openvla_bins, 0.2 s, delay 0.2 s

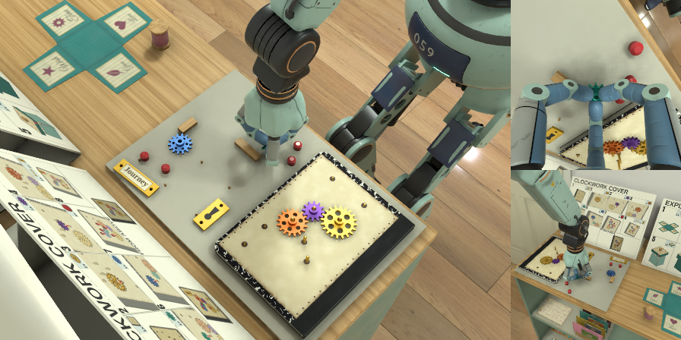R 24 -39 1057, -4 51 86, 86 45 -23, 9, tips 0 -12 132, 11 7 132, -10 6 132. Camera 1713, 3 -51 -86

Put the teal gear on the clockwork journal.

136 146 108 127 149 164 0 128 128 128 128 128 128 128 128 128
